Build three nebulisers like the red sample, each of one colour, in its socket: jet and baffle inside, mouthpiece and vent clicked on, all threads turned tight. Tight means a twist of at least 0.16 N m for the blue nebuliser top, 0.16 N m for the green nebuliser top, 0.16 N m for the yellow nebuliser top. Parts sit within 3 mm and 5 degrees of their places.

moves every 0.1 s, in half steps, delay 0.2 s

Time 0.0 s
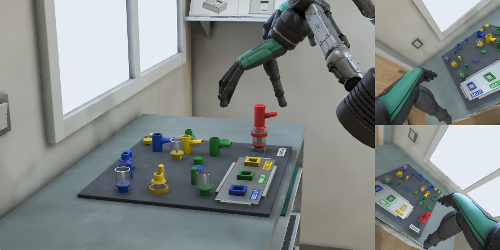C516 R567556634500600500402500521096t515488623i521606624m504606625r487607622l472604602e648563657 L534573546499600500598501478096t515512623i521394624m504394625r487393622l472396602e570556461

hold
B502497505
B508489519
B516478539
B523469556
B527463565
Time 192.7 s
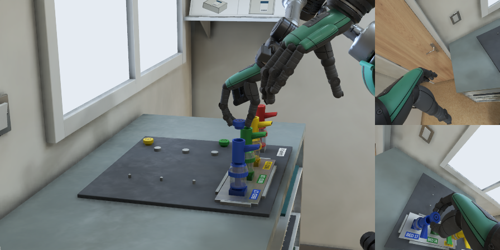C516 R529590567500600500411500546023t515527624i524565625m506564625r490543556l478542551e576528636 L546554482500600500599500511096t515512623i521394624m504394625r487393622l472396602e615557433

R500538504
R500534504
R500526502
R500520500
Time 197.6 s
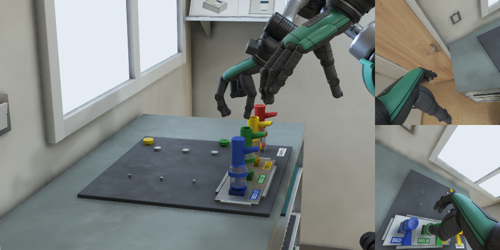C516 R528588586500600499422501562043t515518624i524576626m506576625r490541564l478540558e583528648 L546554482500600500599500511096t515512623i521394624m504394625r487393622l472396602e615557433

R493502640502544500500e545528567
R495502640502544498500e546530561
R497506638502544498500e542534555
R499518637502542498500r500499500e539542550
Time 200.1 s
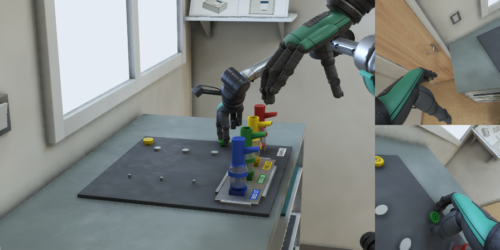C516 R526632659500600500492500600034t515522624i523570625m506571625r490540566l479540559e599561676 L546554482500600500599500511096t515512623i521394624m504394625r487393622l472396602e615557433

Rt500503500i500495500m500496500
Rt500504500i500494500m500496500
Rt500499500i500500499m500496500
R500498500i500501499m500496500
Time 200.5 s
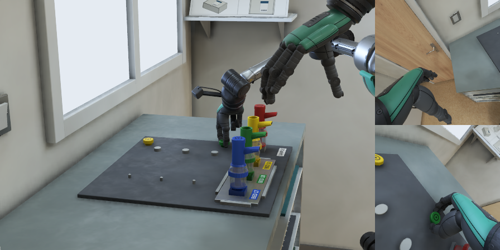C516 R526632659500600500492500600027t515524624i524566626m506567625r490540566l479540559e599561676 L546554482500600500599500511096t515512623i521394624m504394625r487393622l472396602e615557433

R500480500t501504499i500496499m500499500
R500456498500498500500t501517496i499490498m500496498r500501498l500500499
R503422476498484500500t502521495i499489498m500494497r500500497l500500497
R508398449498466498500t502520495i498489497m500493497r500500497
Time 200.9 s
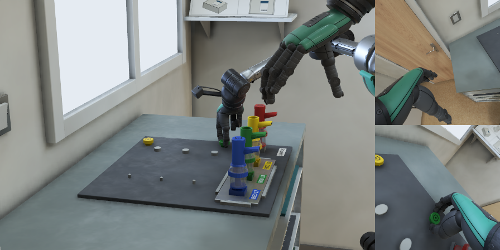C516 R525629659500600500491500600026t515523624i524564625m506564625r490540566l479540559e600561676 L546554482500600500599500511096t515512623i521394624m504394625r487393622l472396602e615557433

R509380433500456500500t502521495i498488497m500492497r500500497l501500498
R509376431500454500500t503523494i498486496m499490496r500500497l501501498e514470501
R510382427500452500500t503526492i497485495m499489495r500500497l501501498
R511392417500444498500t503528490i497484494m499488494r500500497l500500498
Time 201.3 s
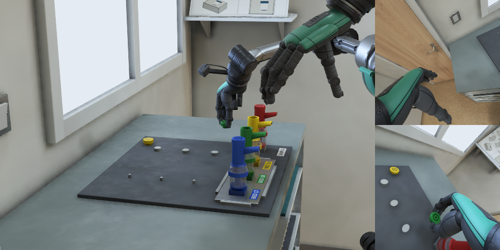C516 R527609649500600500469500595024t514525624i524564626m506564625r490540562l479540556e603557677 L546554482500600500599500511096t515512623i521394624m504394625r487393622l472396602e615557433

R515420399500432498500m500488495r500500497l500500498
R515446381498422500500t504528490l500500498
R516474369498414500500r499501498l500501498
R516492365498410500500e489480489
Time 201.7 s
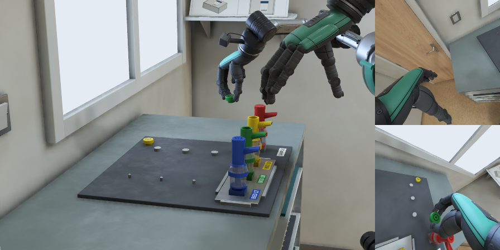C516 R530589628500600500428500570023t514526624i524563626m506564625r491540558l479540553e603552676 L546554482500600500599500511096t515512623i521394624m504394625r487393622l472396602e615556433

R518506365498410500500
R518512367498412500500r500502499l500501499
R514514389498426500500
R511512417498444500500
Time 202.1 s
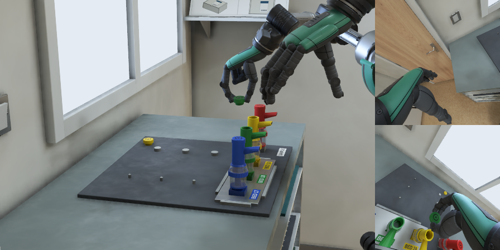C516 R533588605500600501403500523023t515526624i524564626m506564625r490541557l478541552e599548673 L546554482500600500599500511096t515512623i521394624m504394625r487393622l472396602e615557433

R505508454496468500500
R502506482
R500502498
hold
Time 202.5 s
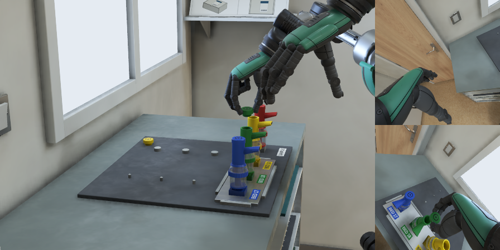C516 R535590591501600500401501489023t515526624i524564626m506564625r490542556l478542551e596547671 L546554482500600500599500511096t515512623i521394624m504394625r487393622l472396602e615557433

hold
R502516502495500513500
R504530504491500525500
R505538507491500523500
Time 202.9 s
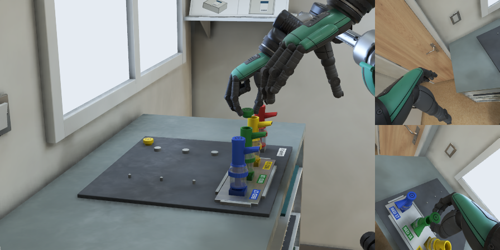C516 R535590591500600499401500489023t515526624i524564626m506564625r490542556l478542551e597549672 L546554482500600500599500511096t515512623i521394624m504394625r487393622l472396602e615557433

R504534504495500513500
R500532500
R498524498
R498514498
